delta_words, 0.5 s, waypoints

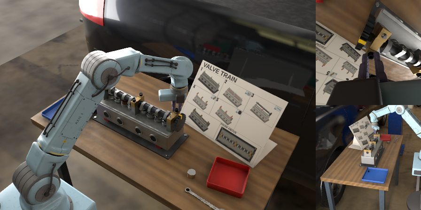R 81 836 981, 1 100 0, -99 1 -10, 12. Base. Camera 1030, 0 64 77, 100 0 0

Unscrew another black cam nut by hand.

R left 4 away 5 ccw 63 close 12 B500500500
